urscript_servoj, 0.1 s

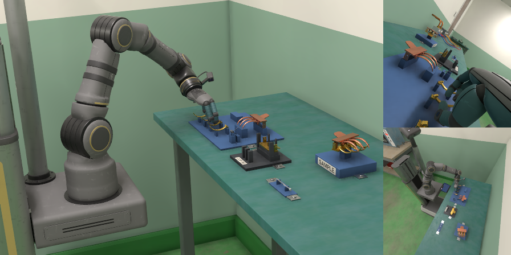R joints -29 19 7 105 -50 89 150, 431 70 826, 24 -29 -93, -8 -96 28, 4, tips 15 27 91, 15 52 92, 6 36 61. Torso joints 357. Base. Camera -163 -1524 1399, 30 90 -32, 94 -33 -5
servoj([-0.4986, 0.3308, 0.1271, 1.8409, -0.8699, 1.5522, 2.6234])
rq_move(242)
set_thumb([0.015, 0.027, 0.091])
set_index([0.015, 0.052, 0.092])
set_middle([0.006, 0.036, 0.061])
set_torso([0.357])
set_base([0.000, 0.000, 0.0000])

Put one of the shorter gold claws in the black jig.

servoj([-0.4437, 0.2839, 0.1318, 1.8261, -0.7763, 1.4870, 2.4957])
set_middle([0.006, 0.036, 0.063])
set_base([0.000, 0.000, -0.0001])
